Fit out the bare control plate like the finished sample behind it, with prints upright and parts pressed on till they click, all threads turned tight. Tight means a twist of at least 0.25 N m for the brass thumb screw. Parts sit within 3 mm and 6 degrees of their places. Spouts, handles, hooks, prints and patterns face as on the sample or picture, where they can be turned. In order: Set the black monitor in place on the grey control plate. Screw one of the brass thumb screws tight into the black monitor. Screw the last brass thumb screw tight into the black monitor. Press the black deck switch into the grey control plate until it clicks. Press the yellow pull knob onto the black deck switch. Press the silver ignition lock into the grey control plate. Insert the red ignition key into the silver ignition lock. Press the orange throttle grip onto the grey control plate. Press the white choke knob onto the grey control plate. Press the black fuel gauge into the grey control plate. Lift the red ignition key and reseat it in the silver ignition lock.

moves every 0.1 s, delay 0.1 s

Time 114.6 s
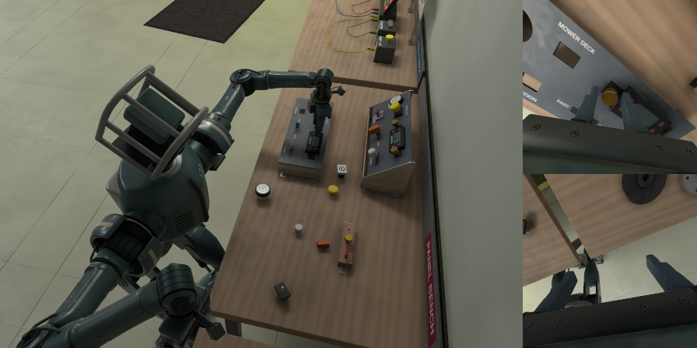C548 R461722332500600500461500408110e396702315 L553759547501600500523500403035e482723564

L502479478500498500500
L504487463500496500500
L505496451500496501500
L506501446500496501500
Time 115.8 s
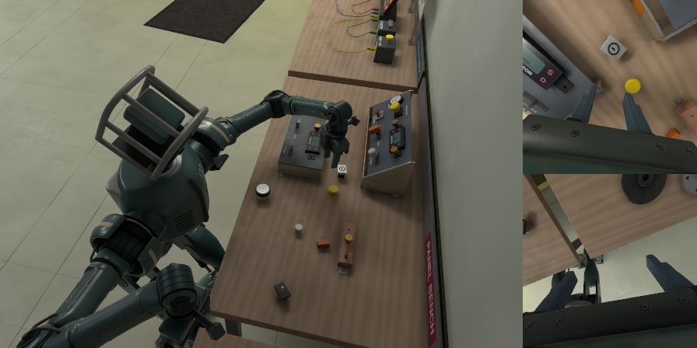C548 R461722332500600500461500408110e396701315 L559755488500600500540500408042e517731539

Re499501500 L506503447500495500500e522483468
L506503446499495500500e519480467
L505503446499496500500e518484464
L505503447500496500500e518490458
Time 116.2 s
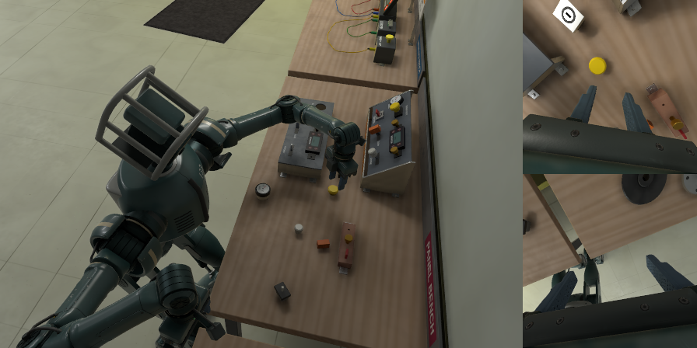C548 R461722332500600500461500408110e396701315 L562757465500600500546500411042e526723524

L506504446500495500500
L506504446499495499500
L505503447499496499500
L504503452500497500500
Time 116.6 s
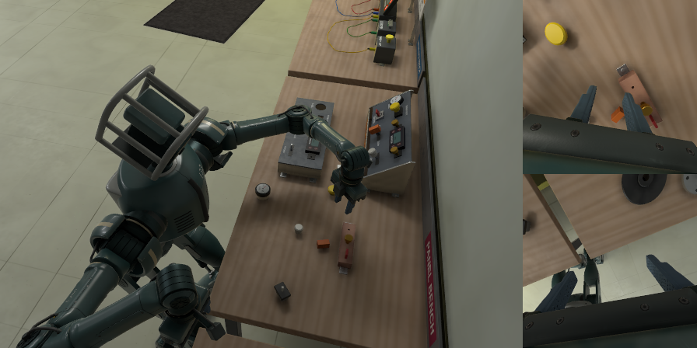C548 R461722332500600500461500408110e396701315 L564758441500600500552500415042e532722503

L504503458500497500500
L503502468499497500500
L502501479
L501501490
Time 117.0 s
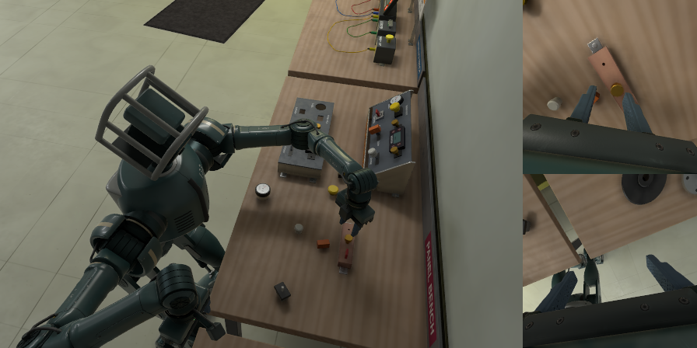C548 R461722332500600500461500408110e396701315 L566759425499600500556501417042e533721489

hold
L501500500
hold
hold
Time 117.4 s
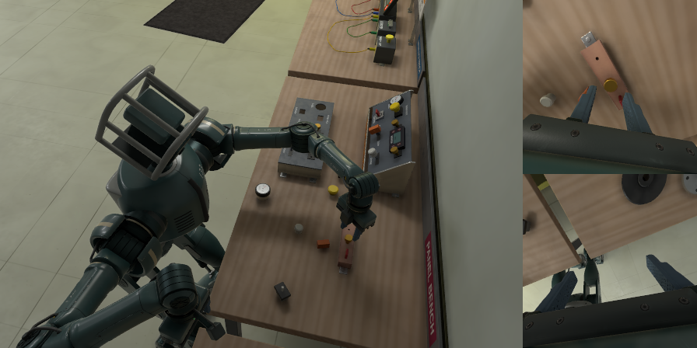C548 R461722332500600500461500408110e396701315 L566759423500600500556500417042e533721488

L500505500
L501511501
L502517501
L501518500
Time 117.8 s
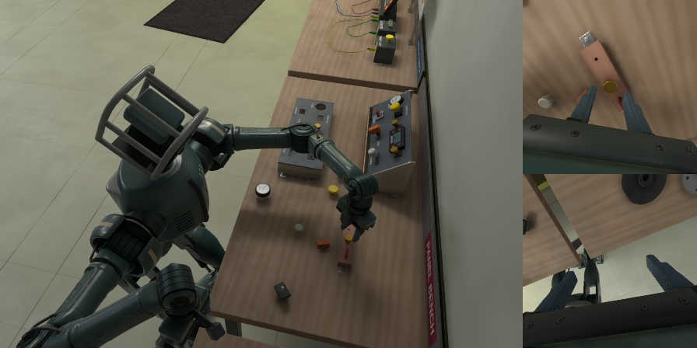C548 R461722332500600500461500408110e396701315 L566762424500600500556500417042e533723489

L500516500
L500512500
hold
hold
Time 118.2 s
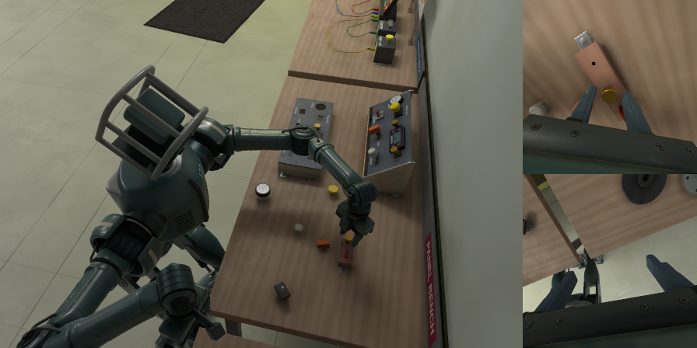C548 R461722332500600500461500408110e396701315 L567769424500600500556500417042e533726489

L500500500500500499460
L500500500500500499460
L500500500500500500460
hold
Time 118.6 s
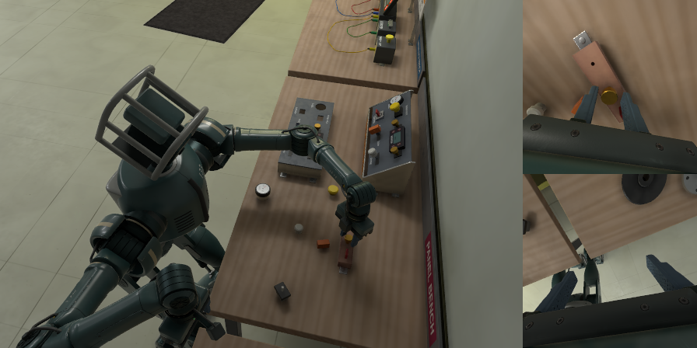C548 R461722332500600500461500408110e396701315 L567769423501600500556500417028e533725489

hold
hold
hold
hold
L500492500500499500500
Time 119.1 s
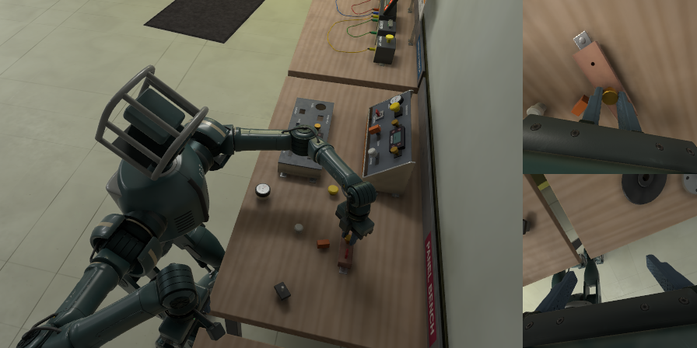C548 R461722332500600500461500408110e396701315 L567769423500600500556500417023e533725489

L500483502500498500500
L497476510500494500500
L494476522500489500500
L492481537500483500500
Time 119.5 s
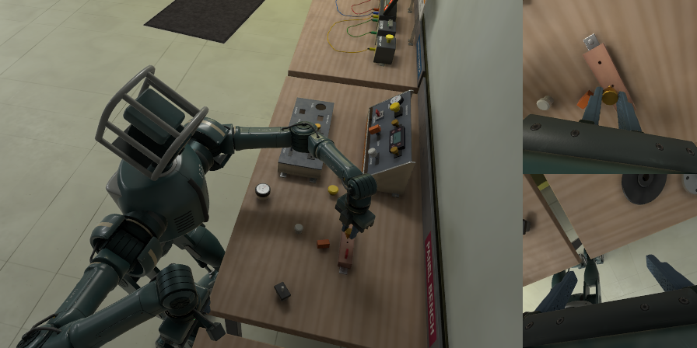C548 R461722332500600500461500408110e396701315 L565760428501600500563499423023e533722494

L489489548501479500500e493490550
L487494553500477501500e490489552
L486495554500477501500
L486497554500477501500
